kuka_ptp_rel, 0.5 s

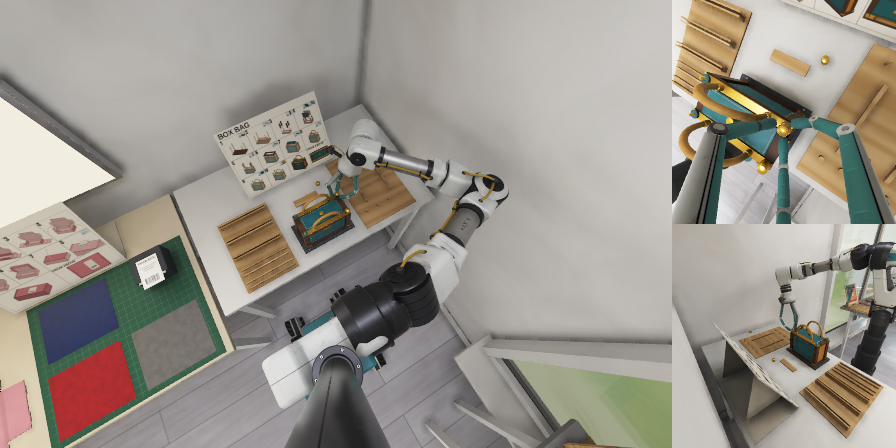R joints 43 71 -46 122 90 -83 138, 461 -287 148, 0 32 -95, -5 -95 -32, 24, tips 0 -19 200, 15 9 199, -16 8 200. Torso joints 425. Base. Camera 31 -38 1118, 31 -18 -93, -50 -87 0

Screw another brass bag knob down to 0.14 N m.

PTP_REL {A1 1.03, A2 -0.12, A3 -1.07, A4 -0.50, A5 0.43, A6 -0.27, A7 -59.14}
GRIP(25.1)
SET_middle({middle_x -0.3, middle_y 1.3, middle_z 0.1})
